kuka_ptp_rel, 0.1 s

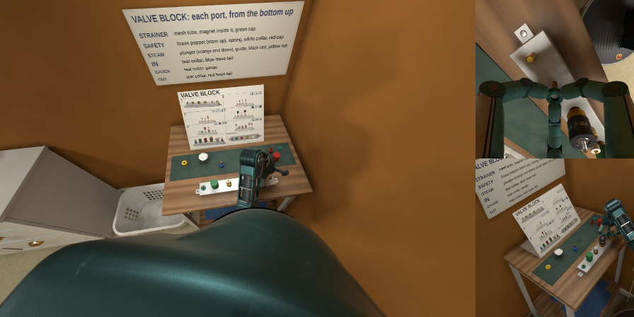R joints -14 8 122 -29 -100 -145, 436 36 56, 0 0 -100, -83 56 0, 18, tips 0 -18 136, 15 8 136, -15 9 136. Torso joints 693. Base. Head 20 57. Camera 96 24 725, 51 18 -84, 34 -94 0

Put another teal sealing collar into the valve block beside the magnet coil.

PTP_REL {A1 0.03, A2 -0.01, A3 -0.18, A4 0.03, A5 0.15, A6 0.07}
GRIP(3.7)
